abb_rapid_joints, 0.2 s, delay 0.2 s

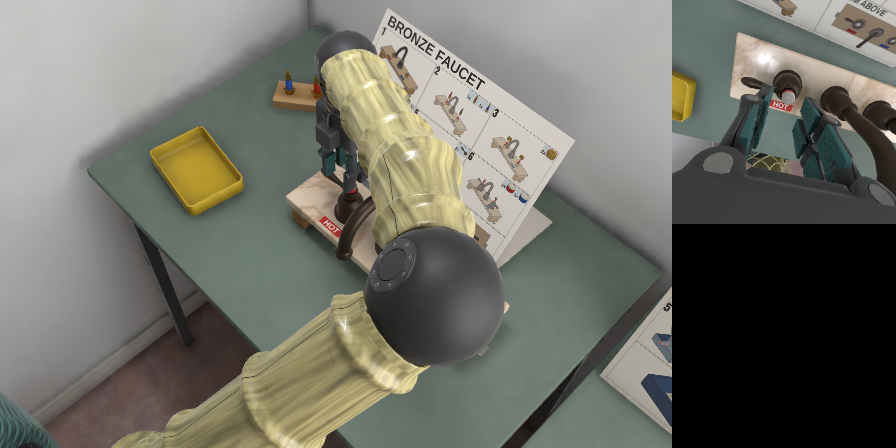R joints 152 40 23 105 -50 -68 59, 703 -348 200, 0 1 -100, -49 -87 -1, 36. Torso joints 496. Camera -14 -563 1129, 54 18 -82, 29 -96 -1
MoveAbsJ [151.6,40.2,23.4,104.6,-49.8,-67.8,58.6], vmax, fine, tool0;
g_MoveTo 35.9;
Set_torso [496.4];

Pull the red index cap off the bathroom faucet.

MoveAbsJ [151.3,40.4,22.5,104.4,-50.6,-67.2,58.5], vmax, fine, tool0;
g_MoveTo 35.3;
